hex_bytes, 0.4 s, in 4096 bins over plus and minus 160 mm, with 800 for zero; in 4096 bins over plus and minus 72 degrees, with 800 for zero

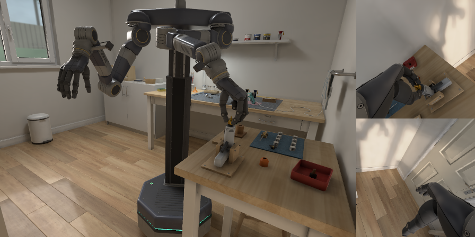R -354 124 722, 0 100 0, -4 0 -100, 96, tips 15 -12 123, 21 106 124, 4 106 125, -13 107 122, -28 104 102. L 182 185 630, 0 100 1, -79 -1 61, 14, tips 15 -32 124, 24 -60 126, 6 -61 125, -10 -40 66, -22 -39 59. Base. Camera 335, 1 28 96, 100 -3 0

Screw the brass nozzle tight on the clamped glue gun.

8008008008008008000008008008008008008008008008008008008008008008007FC7F77FA8017FC792FFF80F78B7E17F28427EE7FB82F7EE8008007EC7FF7FA7F3800800800
